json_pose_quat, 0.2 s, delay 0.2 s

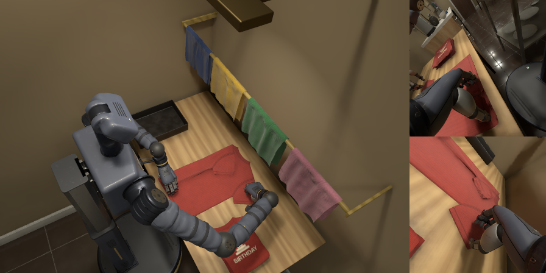R 573 -273 834, 14 1 -99, 8 100 3, 38, tips 15 20 124, 21 74 126, 4 73 125, -13 74 122, -28 76 109. L 242 20 817, 0 -1 -100, 8 100 -1, 86, tips 15 5 125, 21 -96 126, 4 -96 126, -13 -96 121, -27 -94 107. Base. Camera -44 -658 2248, 36 47 -81, 83 -56 4
{"right": {"position": [0.573, -0.273, 0.834], "rotation": [0.069, 0.042, 0.997, 0.010], "gripper": 0.038, "thumb": [0.015, 0.020, 0.124], "index": [0.021, 0.074, 0.126], "middle": [0.004, 0.073, 0.125], "ring": [-0.013, 0.074, 0.122], "little": [-0.028, 0.076, 0.109]}, "left": {"position": [0.242, 0.020, 0.817], "rotation": [0.000, -0.039, -0.999, 0.003], "gripper": 0.086, "thumb": [0.015, 0.005, 0.125], "index": [0.021, -0.096, 0.126], "middle": [0.004, -0.096, 0.126], "ring": [-0.013, -0.096, 0.121], "little": [-0.027, -0.094, 0.107]}, "base": [0.000, 0.000, 0.000]}

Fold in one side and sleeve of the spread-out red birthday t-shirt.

{"right": {"index": [0.021, 0.073, 0.126], "middle": [0.004, 0.072, 0.125], "ring": [-0.012, 0.074, 0.122], "little": [-0.028, 0.075, 0.109]}, "left": {"position": [0.242, 0.024, 0.815], "gripper": 0.095, "thumb": [0.016, 0.011, 0.124], "index": [0.021, -0.099, 0.126], "middle": [0.004, -0.101, 0.125], "ring": [-0.013, -0.100, 0.121], "little": [-0.028, -0.100, 0.104]}}
